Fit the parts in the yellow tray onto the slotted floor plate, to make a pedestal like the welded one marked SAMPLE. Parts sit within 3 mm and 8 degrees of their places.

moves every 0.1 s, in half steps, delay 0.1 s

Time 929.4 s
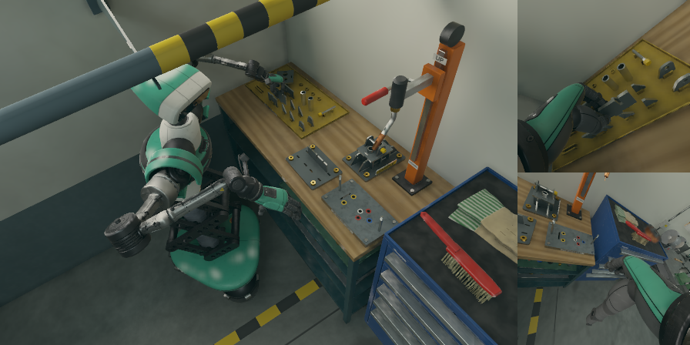C549 R480733410499600500600501499096t515488623i521606624m504606625r487607622l472604602e378696375 L483773603501600499415501447000t515460624i524445626m506444625r490457556l478458551e387717627

L539500399
L537500398501500498500
L535498399
L533498398
L528498398t502478491i497514494e602524465
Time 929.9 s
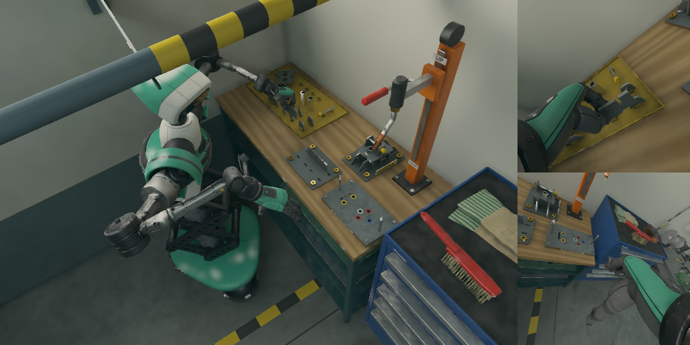C549 R480733410499600500600501499096t515488623i521606624m504606625r487607622l472604602e378696375 L494774576502600500415502448000t515460624i524445626m506444625r490457556l478458551e414726624

L526498397499500497500e601518453
L525498396e596520446
L522500397e591524437
L520498396e587520428
L518498395501500498500e582512423
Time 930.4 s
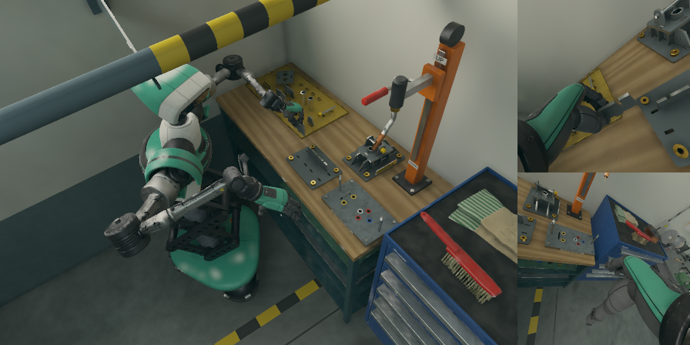C549 R480733410499600500600501499096t515488623i521606624m504606625r487607622l472604602e378696375 L501774548504600500415503448000t514460624i525446625m506444625r490457556l478458551e440732608

L518498395e574510417
L518498395t504477490i496512495e566510412
L518500395e557508408
L518508396499500497500e548510408
L515528415e533516423
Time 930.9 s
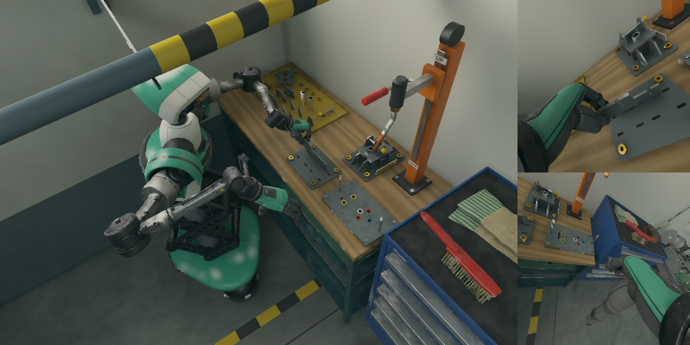C549 R480733410499600500600501499096t515488623i521606624m504606625r487607622l472604602e378696375 L507775520504600501415504447000t515460624i525446625m506444625r490457556l478458551e457734584

L509560448e514526451
L503568477e501528476
L501550494
L499528502
L499514502
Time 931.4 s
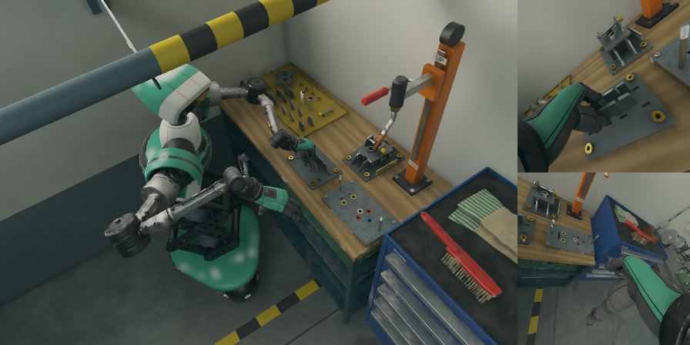C549 R480733410499600500600501499096t515488623i521606624m504606625r487607622l472604602e378696375 L509788509505600501415505447000t515460624i525446625m506444625r490457556l478458551e459740577

L499506502
hold
hold
hold
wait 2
L498498499502498501500
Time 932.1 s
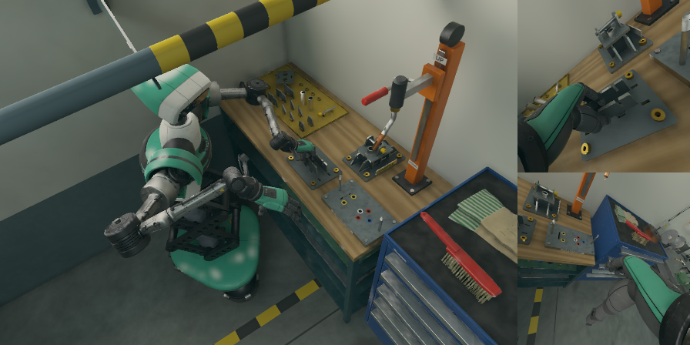C549 R480733410499600500600501499096t515488623i521606624m504606625r487607622l472604602e378696375 L509790509505600501415505447000t515460624i525446625m506444625r490457556l478458551e458741577

L497500496502496505500
L496504495503496506500
L497504496
L498504499499498502500
L499502502t505477490i496513494
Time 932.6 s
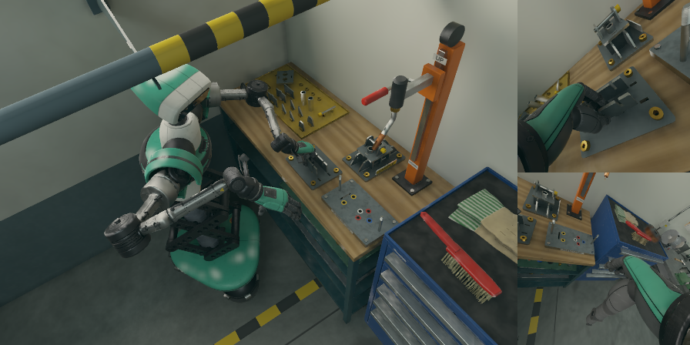C549 R480733410499600500600501499096t515488623i521606624m504606625r487607622l472604602e378696375 L508792509502600502416503445000t515460624i525446625m506444625r490457556l478458551e459741575

L501502503500500500500
L504500502
L504500502
L505500503
L504502502
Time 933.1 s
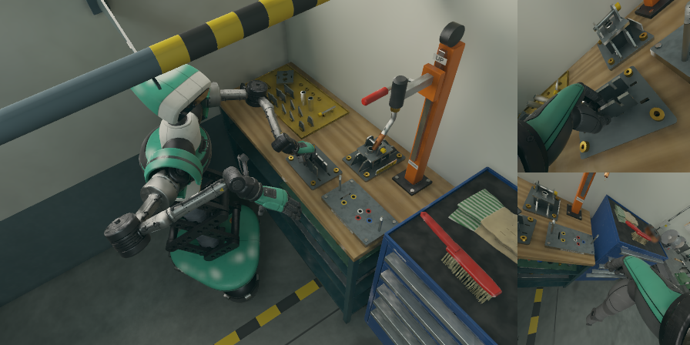C549 R480733410499600500600501499096t515488623i521606624m504606625r487607622l472604602e378696375 L509792509502600502416503445000t515461624i524446625m506445625r490457556l478458551e459741575

L500502500
L496500500
L496502500
L498504499
L498504499
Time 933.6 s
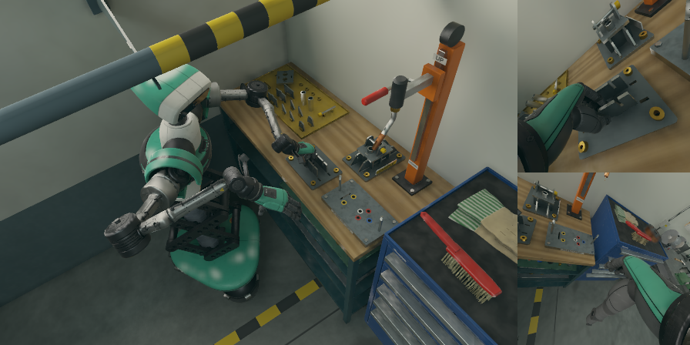C549 R480733410499600500600501499096t515488623i521606624m504606625r487607622l472604602e378696375 L508794509502600502416503445000t515461624i524446625m506445625r490457556l478458551e459742575

L498502499
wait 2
L498502499t502488496i498507498m500506497
Lt500501500i500501500m500501500
Li500499500m500499500
Lt500502500i500499500m500499500
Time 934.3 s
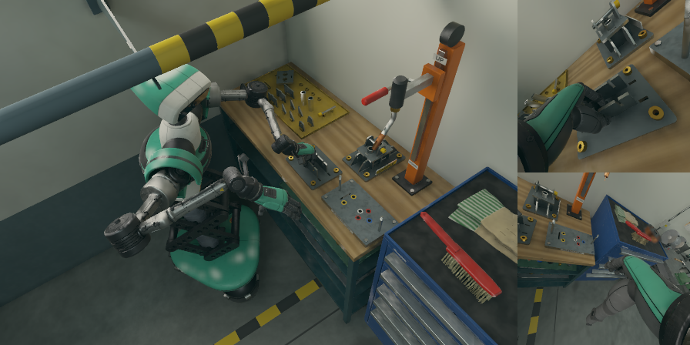C549 R480733410499600500600501499096t515488623i521606624m504606625r487607622l472604602e378696375 L508794509502600502416503445003t515463624i525445626m506444625r490457556l478458551e459742575

Lt500501500i500498500m500498500
Lt500502500i500497500m500497500
Lt500503499i500496499m500496499
Lt500503500m500498500r500500501l500500501
hold
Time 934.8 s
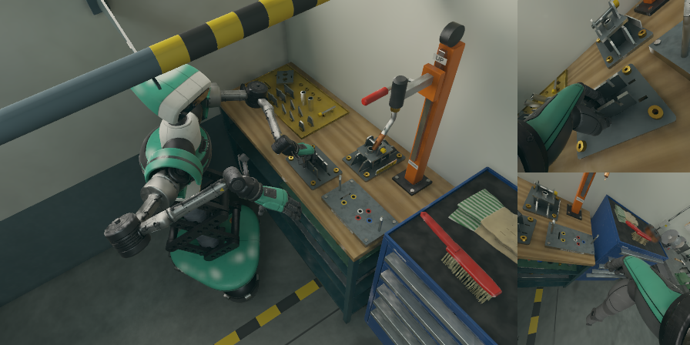C549 R480733410499600500600501499096t515488623i521606624m504606625r487607622l472604602e378696375 L508794509502600502416503445011t514466624i525440625m506439625r490457556l478458551e459743574

Lr500501501l500501501
L500486500
L499460502
L498434508500506500500t501502500i499498501m500498500r500501504l501502502e504466518
L495414522500518500500l502502503e499454540
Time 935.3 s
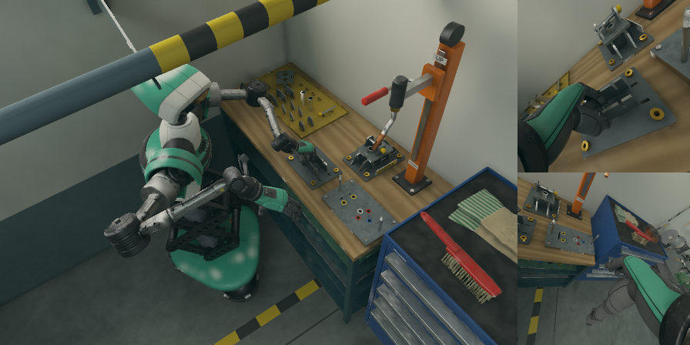C549 R480733410499600500600501499096t515488623i521606624m504606625r487607622l472604602e378696375 L508787510502600502415503447013t515467624i524439625m506439625r490459558l478460552e459739576

L491424543502536501500m500499500l501501505
L487458563503556499500r500500502
L484484575503570499500r500500502
L481496576503574499500r500500502l500500502
L482500574503572499500r500500502
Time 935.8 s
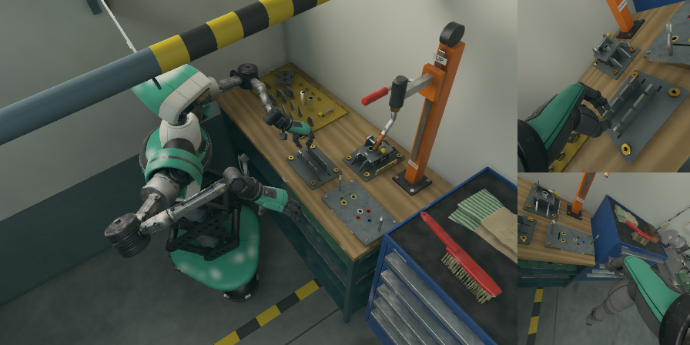C549 R480733410499600500600501500096t515488623i521606624m504606625r487607622l472604602e378696375 L504776526504600503400504496016t515468624i524437626m506438625r490459563l478461558e446732603

L483502572502572501500r500500502l500500502e401476591
L483502572502574501500r500500502e402472576
L484502575502574501500r500500502
L483502577502572501500
L485500578500570500500
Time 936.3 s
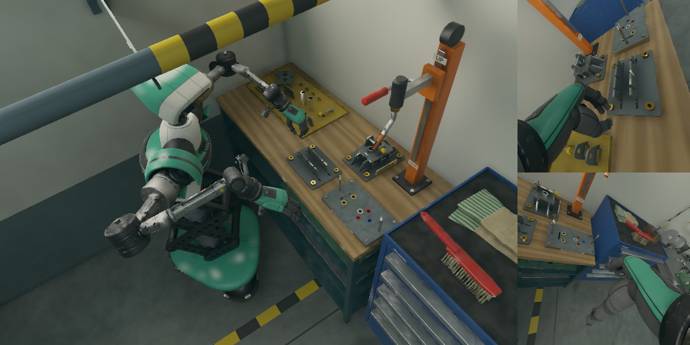C549 R480733410499600500600501499096t515488623i521606624m504606625r487607622l472604602e378697375 L499776545505600503420502560016t515469624i524437626m506438625r490459566l478461560e421726621

L485502578500568500500
L485504580501570498500
L485504582501572498500
L483504581500574500500
L483502577500574500500
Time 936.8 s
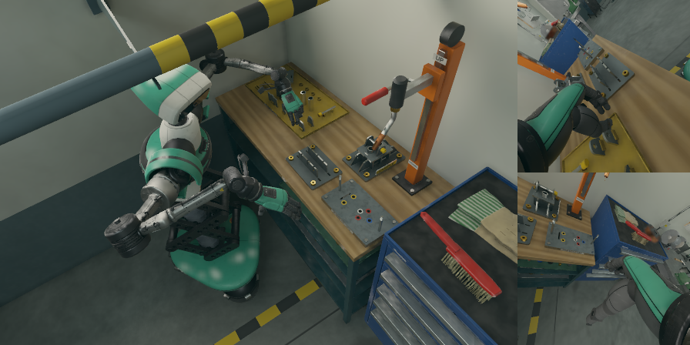C549 R480733410499600500600501499096t515488623i521606624m504606625r487607622l472604602e378697375 L494777567508600500475502597016t515469624i524437626m506438625r490459566l478461560e412725624

L482504574500574500500
L483504572500574500500
L483504572500572500500e536502487
L483504572500572500500
L485502573503574499500
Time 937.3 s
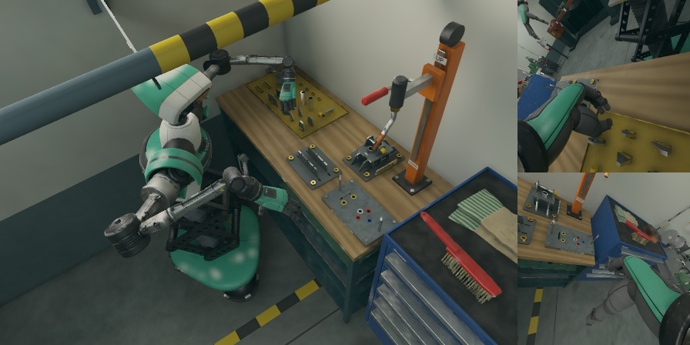C549 R480733410499600500600501499096t515488623i521606624m504606625r487607622l472604602e378696375 L490777586508599493542503591016t515469624i524437626m506438625r490459566l478461560e419726622

L483504572503572499500
L483504572502570501500
L486506562502558501500
L490510540502538501500
L494512520504520502500
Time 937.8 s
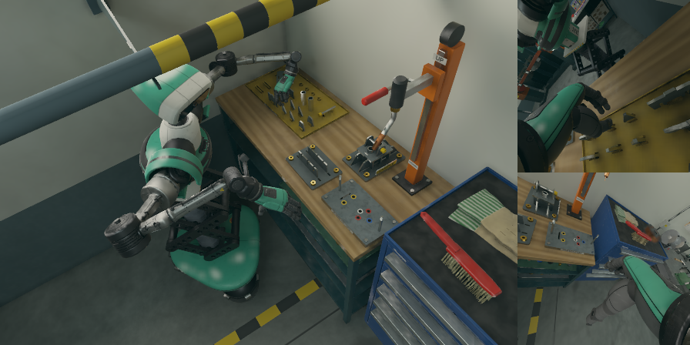C549 R480733410499600500600501499096t515488623i521606624m504606625r487607622l472604602e378696375 L486778603505599489583502555016t515469624i524437626m506438625r490459566l478461560e425727619

L497510510504510502500
hold
L499502502
hold
L500500500
hold
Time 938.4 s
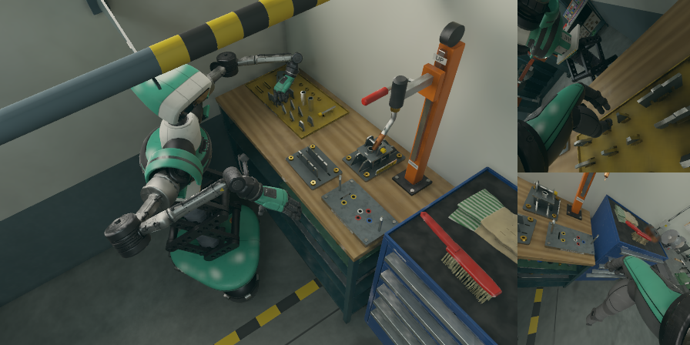C549 R480733410499600500600501499096t515488623i521606624m504606625r487607622l472604602e378696375 L486780604504599490586502552016t515469624i524437626m506438625r490459566l478461560e426728618

hold
L498522504501500498500
L498544508504500497500
L498552508
L498550504t500498500i500504500m500503500e504506497
L500538500t500495500i500506500m500505500
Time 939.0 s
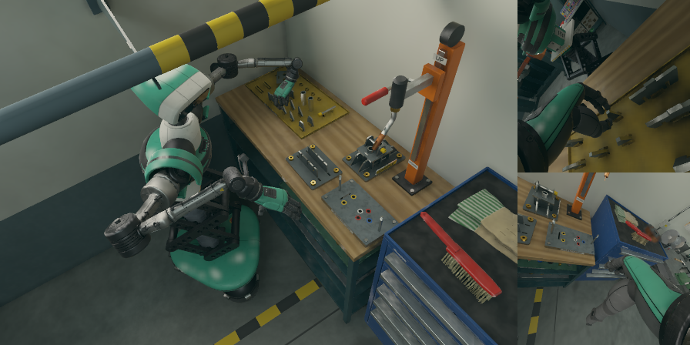C549 R480733410499600500600501499096t515488623i521606624m504606625r487607622l472604602e378696375 L485790606505600492586500552015t515468624i524438626m506439625r490459566l478461560e426730618

L501522498i500507500m500505500
L498510499t500496500i500507499m500505500
Lt500496500i500507499m500505500
Lt500498500i500502500m500506500
Lt500496499i499503499m500502499
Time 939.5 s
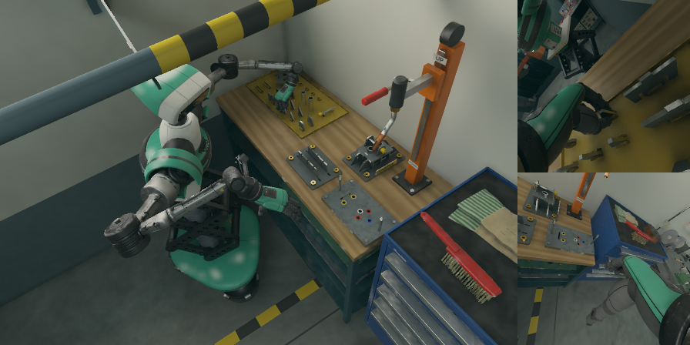C549 R480733410499600500600501499096t515488623i521606624m504606625r487607622l472604602e378696375 L485793605505600492586500552003t515464625i524446626m506446626r490459566l478461560e426730618

Lt501488496i498506498m500504497r500500498l501500498
Lt502481493i497510496m499507495r500500497
Lt502480492i497511495m499509495l501499497
Lt502480492i497512495m499510495r500500497
Lr500500497l501500498
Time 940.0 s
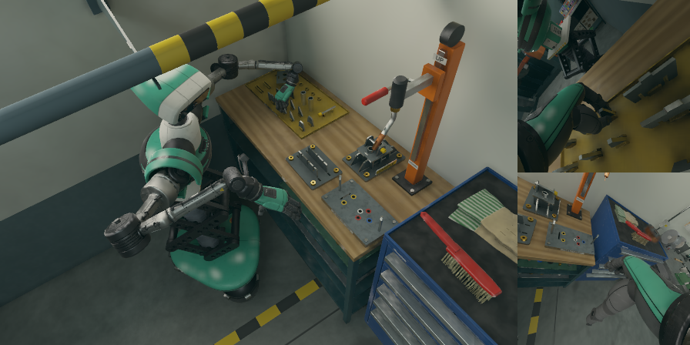C549 R480733410499600500600501500096t515488623i521606624m504606625r487607622l472604602e378696375 L485793606505600492586500552001t515462624i523446626m506446625r490459563l479460556e426730618

L503500499r500500497l500500498
Lr500500497l500500498
hold
Lr500499497l500499498
hold
hold
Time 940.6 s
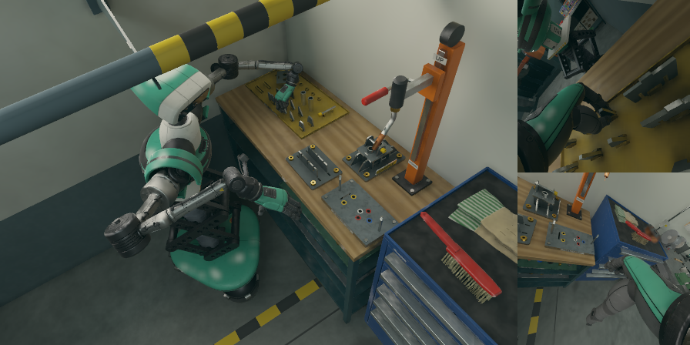C549 R480733410499600500600501499096t515488623i521606624m504606625r487607622l472604602e378696375 L485793605505600492586500552001t515461624i523446626m506446625r490459558l479460553e427730618

L500494500t502481493r499499498l500499498
L500486500
L502474501
L500458500
L500438500500498500500
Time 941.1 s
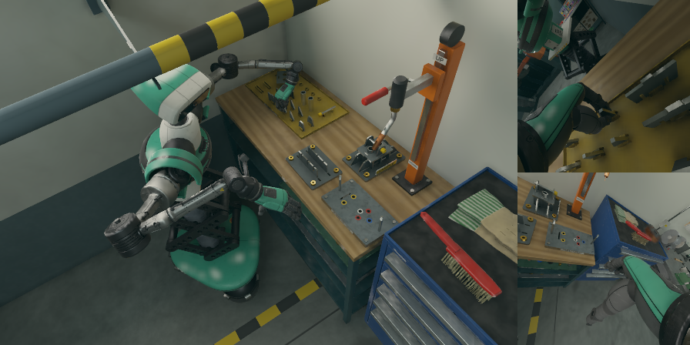C549 R480733410499600500600501499096t515488623i521606624m504606625r487607622l472604602e378696375 L485789605505600492586500552001t515462624i523446626m506446625r490458556l478458551e426729618

L504430488500484500500
L509434469499462502500
L515454454497444501500
L516480447497434501500
L516500447497430501500
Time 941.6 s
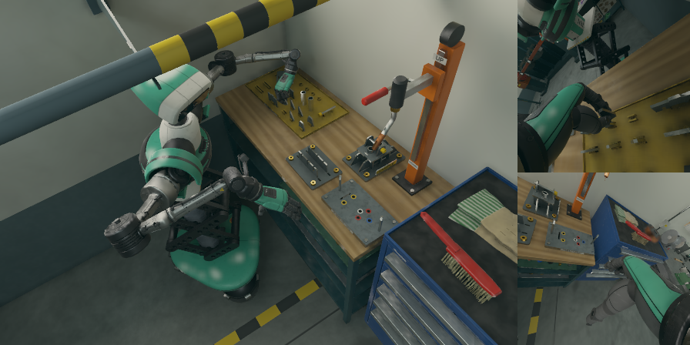C549 R480733410499600500600501499096t515488623i521606624m504606625r487607622l472604602e378696375 L488774598507600493565500576001t515462624i523446626m506446625r490458556l478458551e422726621

L516506447497428501500
L515508449497428501500
L515508449496430498500
L516508447496430498500
L517508446496428498500
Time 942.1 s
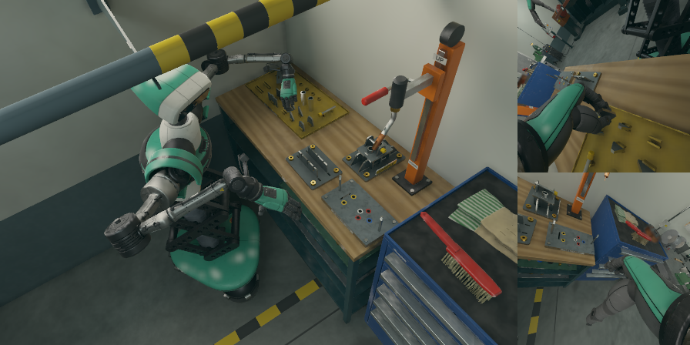C549 R480733410499600500600501499096t515488623i521606624m504606625r487607622l472604602e378696375 L492776584509600498505502600001t515462624i523446626m506446625r490458556l478458551e411725624

L517508446498428499500
L518510444498428499500
L518510444498430499500
L516508443498432499500
L516508443497434496500e515498497
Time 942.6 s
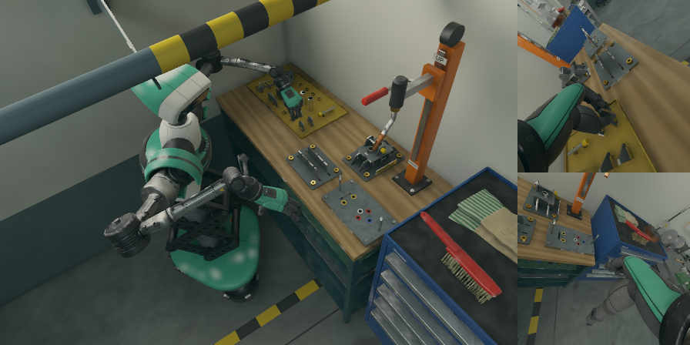C549 R480733410499600500600501499096t515488623i521606624m504606625r487607622l472604602e378696375 L497779569508600504442501581001t515462624i523446626m506446625r490458556l478458551e408724625

L516508443497434496500
L518506444499432497500
L518508444501430498500
L519508447502430496500
L519508447500430496500
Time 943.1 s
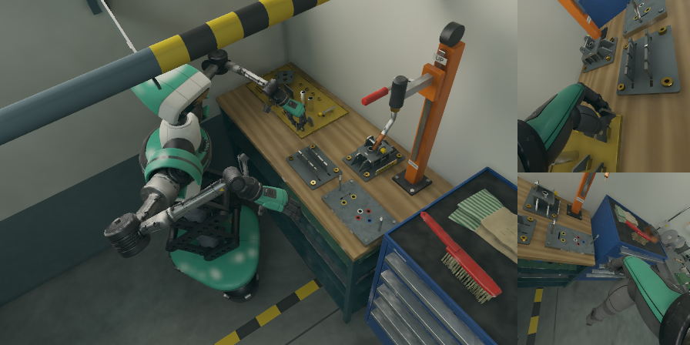C549 R480733410499600500600501499096t515488623i521606624m504606625r487607622l472604602e378696375 L502781555505600507405503530001t515462624i523446626m506446625r490458556l478458551e421728621

L518508444499428497500
L518508444501428498500e601528426
L518512444503430499500e598524415
L517518446503434499500
L514526455501446498500
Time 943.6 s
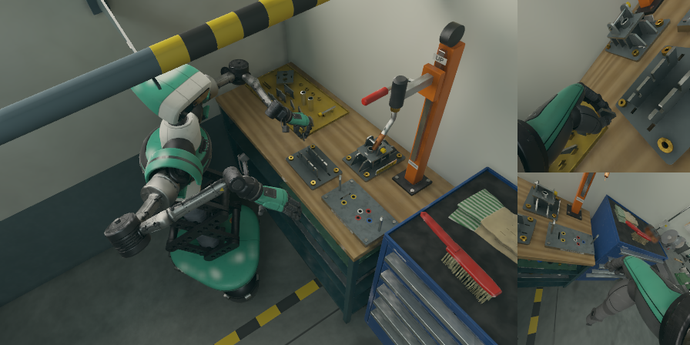C549 R480733410499600500600501499096t515488623i521606624m504606625r487607622l472604602e378696375 L507783540502600509406505466001t515462624i523446626m506446625r490458556l478458551e446736601

L506532476501470498500
L502528492
L500518500
L500508500502500501500t501481492m499509496r500499500
hold
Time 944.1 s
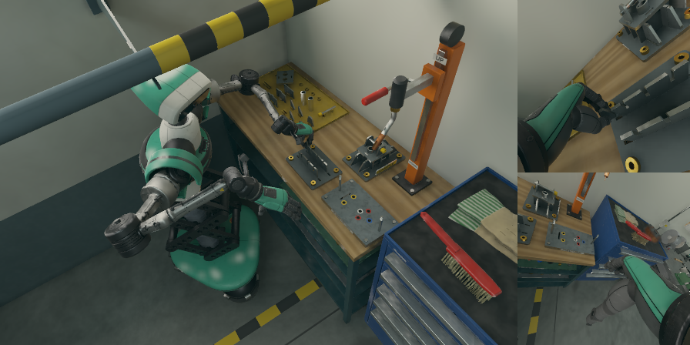C549 R480733410499600500600501499096t515488623i521606624m504606625r487607622l472604602e378696375 L508790536501600510415506448001t515462624i523446626m506446625r490458556l478458551e450740595

hold
L500500500
hold
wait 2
L499500497
L498500495497504501500
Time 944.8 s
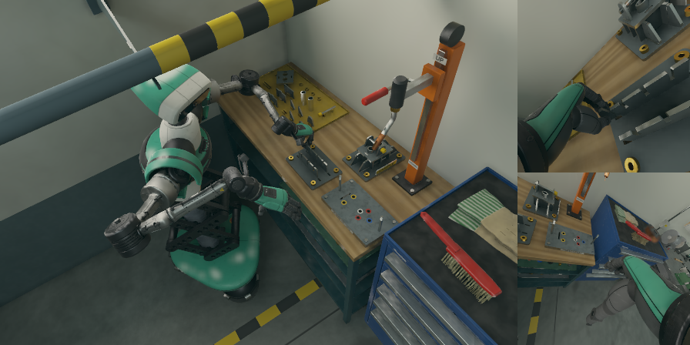C549 R480733410499600500600501499096t515488623i521606624m504606625r487607622l472604602e378696375 L508790536500599511415506448001t515462624i523446626m506446626r490457556l478458551e450740594

L500502491497506501500
L500502491499506502500
L499504493
L500506496500502500500
L501506498
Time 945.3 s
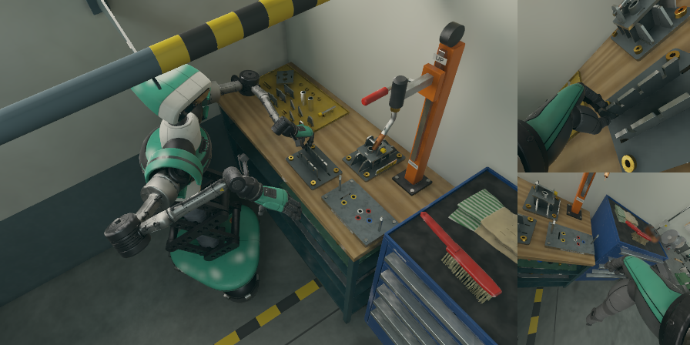C549 R480733410499600500600501499096t515488623i521606624m504606625r487607622l472604602e378696375 L508791534499600509413504452001t515462624i523446626m506446626r490457556l478458551e450740594

L500504500
L502502501
L504502502
L504502505
L504502505
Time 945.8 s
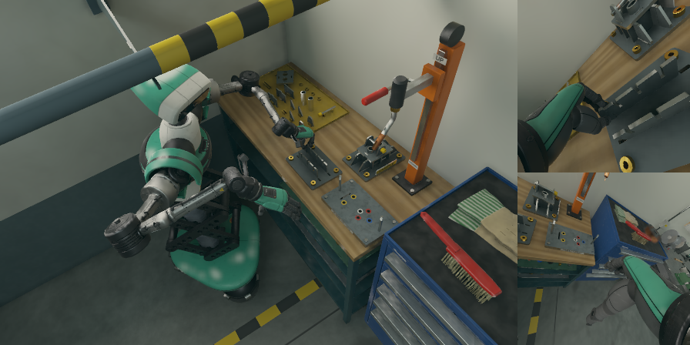C549 R480733410499600500600501499096t515488623i521606624m504606625r487607622l472604602e378696375 L509792534500600509412504452000t514461624i523446626m506446626r490457556l478458551e450741594

L502504501
L498504499
L496502498
L496504498
L498506499
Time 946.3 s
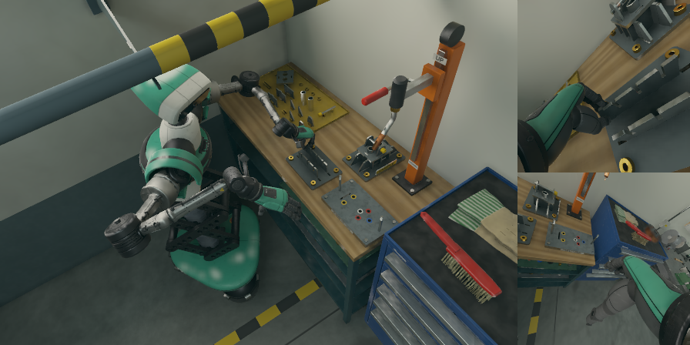C549 R480733410499600500600501499096t515488623i521606624m504606625r487607622l472604602e378696375 L509793534500600509413504452001t514461624i523446626m506446626r490457556l478458551e450741594

L498506499
L498504499
hold
hold
Lt501490497i499506498m500506498
